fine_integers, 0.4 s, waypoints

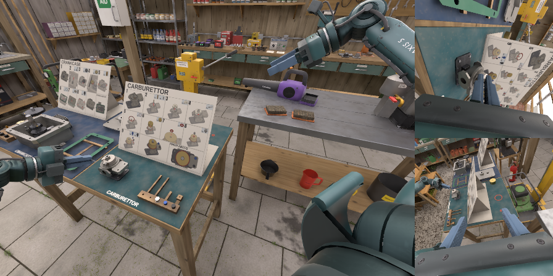R 470 -473 374, 64 52 -57, 62 -78 -2, 74. L 680 120 91, 34 -83 -45, 26 -37 89, 4. Base. Camera 105 -42 512, 69 -39 -61, -49 -87 0
47046,-47280,37370,-23891,-8259,-12470,7374,68037,12050,9107,19787,4906,1867,418,0,0,0

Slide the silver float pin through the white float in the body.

47031,-47309,37362,-23881,-8259,-12470,7374,69008,11321,7327,19794,5280,1662,0,2,-17,1
